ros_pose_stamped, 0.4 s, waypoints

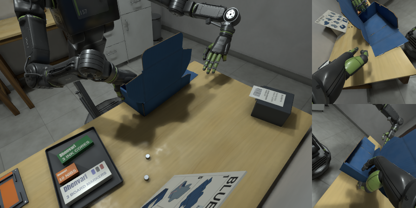R 483 -122 870, -1 2 -100, -4 100 2, 45, tips 15 21 124, 21 72 125, 3 90 129, -12 73 122, -28 75 109. L 572 339 828, 1 0 -100, -23 97 0, 47, tips 51 -87 76, 27 -145 95, 4 -153 102, -17 -145 97, -18 -39 55. Base. Camera 964 -392 1327, -55 47 -70, 68 73 -5
right_pose: {position: {x: 0.4834, y: -0.1222, z: 0.8703}, orientation: {x: 0.022, y: -1.000, z: -0.008, w: 0.006}}
right_gripper: {position: 0.0450}
right_thumb: {thumb_x: 0.0147, thumb_y: 0.0212, thumb_z: 0.1241}
right_index: {index_x: 0.0208, index_y: 0.0725, index_z: 0.1248}
right_middle: {middle_x: 0.0032, middle_y: 0.0900, middle_z: 0.1290}
right_ring: {ring_x: -0.0125, ring_y: 0.0730, ring_z: 0.1216}
right_little: {little_x: -0.0276, little_y: 0.0749, little_z: 0.1090}
left_pose: {position: {x: 0.5723, y: 0.3387, z: 0.8281}, orientation: {x: -0.115, y: 0.993, z: -0.002, w: 0.003}}
left_gripper: {position: 0.0469}
left_thumb: {thumb_x: 0.0512, thumb_y: -0.0872, thumb_z: 0.0760}
left_index: {index_x: 0.0268, index_y: -0.1453, index_z: 0.0950}
left_middle: {middle_x: 0.0044, middle_y: -0.1530, middle_z: 0.1021}
left_ring: {ring_x: -0.0173, ring_y: -0.1451, ring_z: 0.0971}
left_little: {little_x: -0.0178, little_y: -0.0391, little_z: 0.0547}
base: {forward: 0.0000, left: 0.0000, turn_left: 0.000}

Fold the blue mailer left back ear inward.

right_pose: {position: {x: 0.4761, y: -0.0567, z: 0.8795}, orientation: {x: 0.002, y: -1.000, z: 0.000, w: 0.015}}
right_gripper: {position: 0.0368}
right_thumb: {thumb_x: 0.0149, thumb_y: 0.0207, thumb_z: 0.1242}
right_index: {index_x: 0.0205, index_y: 0.0718, index_z: 0.1251}
right_middle: {middle_x: 0.0043, middle_y: 0.0730, middle_z: 0.1250}
right_ring: {ring_x: -0.0125, ring_y: 0.0734, ring_z: 0.1216}
right_little: {little_x: -0.0277, little_y: 0.0746, little_z: 0.1090}
left_pose: {position: {x: 0.5712, y: 0.3384, z: 0.8289}, orientation: {x: -0.116, y: 0.993, z: -0.002, w: 0.004}}
left_thumb: {thumb_x: 0.0513, thumb_y: -0.0872, thumb_z: 0.0760}
left_index: {index_x: 0.0268, index_y: -0.1456, index_z: 0.0946}
left_middle: {middle_x: 0.0044, middle_y: -0.1529, middle_z: 0.1026}
left_ring: {ring_x: -0.0172, ring_y: -0.1451, ring_z: 0.0972}
left_little: {little_x: -0.0179, little_y: -0.0392, little_z: 0.0547}
base: {forward: -0.0001, left: 0.0000, turn_left: -0.001}
